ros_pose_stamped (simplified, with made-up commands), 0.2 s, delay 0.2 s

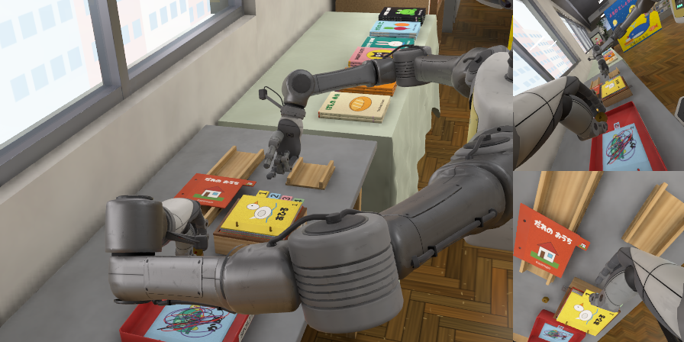R 598 -198 100, 13 93 -33, -6 -33 -94, 11, tips 15 31 134, 17 70 135, 7 47 79, -11 44 71. L 554 315 213, 0 -31 -95, -17 94 -30, 16, tips 16 -33 134, 26 -65 135, 7 -65 134, -11 -47 60. Base. Camera 139 1069 816, 32 -82 -47, -94 -34 -5
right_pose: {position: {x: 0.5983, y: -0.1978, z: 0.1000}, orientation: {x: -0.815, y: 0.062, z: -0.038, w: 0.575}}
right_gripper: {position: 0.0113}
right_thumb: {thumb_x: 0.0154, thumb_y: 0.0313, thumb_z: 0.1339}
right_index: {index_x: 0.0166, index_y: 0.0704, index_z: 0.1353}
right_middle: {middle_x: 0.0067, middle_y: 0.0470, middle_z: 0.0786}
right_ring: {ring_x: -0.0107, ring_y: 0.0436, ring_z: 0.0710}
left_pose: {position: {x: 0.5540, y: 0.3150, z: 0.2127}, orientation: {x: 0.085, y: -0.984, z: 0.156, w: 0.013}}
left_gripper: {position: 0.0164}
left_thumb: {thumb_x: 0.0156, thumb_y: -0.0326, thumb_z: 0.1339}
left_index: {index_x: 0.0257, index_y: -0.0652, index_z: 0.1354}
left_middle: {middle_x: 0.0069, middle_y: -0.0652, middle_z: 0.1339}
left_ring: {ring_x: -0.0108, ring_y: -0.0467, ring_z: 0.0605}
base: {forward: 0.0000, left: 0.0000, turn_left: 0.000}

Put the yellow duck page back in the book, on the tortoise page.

right_pose: {position: {x: 0.6074, y: -0.2149, z: 0.1012}, orientation: {x: -0.785, y: 0.286, z: -0.172, w: 0.523}}
right_gripper: {position: 0.0116}
right_thumb: {thumb_x: 0.0154, thumb_y: 0.0316, thumb_z: 0.1339}
right_index: {index_x: 0.0165, index_y: 0.0707, index_z: 0.1353}
right_middle: {middle_x: 0.0066, middle_y: 0.0470, middle_z: 0.0799}
right_ring: {ring_x: -0.0107, ring_y: 0.0435, ring_z: 0.0709}
left_pose: {position: {x: 0.5539, y: 0.3150, z: 0.2130}, orientation: {x: 0.085, y: -0.984, z: 0.155, w: 0.012}}
left_gripper: {position: 0.0011}
left_thumb: {thumb_x: 0.0096, thumb_y: -0.0466, thumb_z: 0.1297}
left_index: {index_x: 0.0238, index_y: -0.0580, index_z: 0.1330}
left_middle: {middle_x: 0.0066, middle_y: -0.0592, middle_z: 0.1314}
left_ring: {ring_x: -0.0108, ring_y: -0.0462, ring_z: 0.0604}
